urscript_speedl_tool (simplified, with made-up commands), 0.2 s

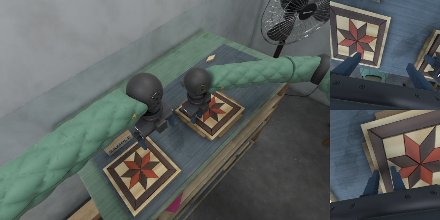R 50 614 416, 0 100 0, 75 0 66, 28. L -89 507 289, -1 100 0, 75 1 66, 110. Camera 668, -10 79 60, 99 13 0

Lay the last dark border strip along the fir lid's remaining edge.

right: speedl(in_tool([0.031, 0.049, -0.073, 0.01, 0.00, 0.00]), a=5)
right: rq_move(97)
left: speedl(in_tool([0.000, 0.000, 0.000, 0.00, 0.00, 0.00]), a=5)
left: rq_move(1)
